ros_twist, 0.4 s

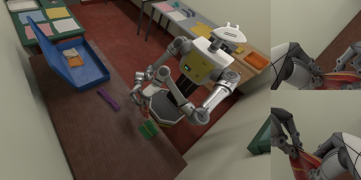R 667 -16 1016, 14 96 -23, 97 -9 21, 10, tips 16 37 134, 26 63 136, 7 64 135, -11 43 72. L 677 14 1073, 20 31 -93, -98 -1 -21, 0, tips 17 -40 135, 26 -54 136, 8 -55 136, -11 -47 60. Base. Camera 1008 195 1776, -41 -35 -84, -79 60 14

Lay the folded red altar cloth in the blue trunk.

right_twist: {linear: {x: 0.002, y: -0.004, z: 0.001}, angular: {x: 0.00, y: 0.00, z: 0.00}}
right_gripper: {position: 0.000}
right_thumb: {thumb_x: 0.002, thumb_y: 0.030, thumb_z: -0.008}
right_index: {index_x: -0.003, index_y: -0.018, index_z: -0.005}
right_middle: {middle_x: 0.000, middle_y: -0.014, middle_z: -0.005}
right_ring: {ring_x: 0.000, ring_y: 0.000, ring_z: -0.007}
left_twist: {linear: {x: 0.000, y: 0.000, z: 0.000}, angular: {x: 0.00, y: 0.00, z: 0.00}}
left_gripper: {position: 0.000}
left_thumb: {thumb_x: 0.000, thumb_y: 0.000, thumb_z: 0.000}
left_index: {index_x: 0.000, index_y: 0.000, index_z: 0.000}
left_middle: {middle_x: 0.000, middle_y: 0.000, middle_z: 0.000}
left_ring: {ring_x: 0.000, ring_y: 0.000, ring_z: 0.000}
cmd_vel: {linear: {x: 0.000, y: 0.000}, angular: {z: 0.000}}
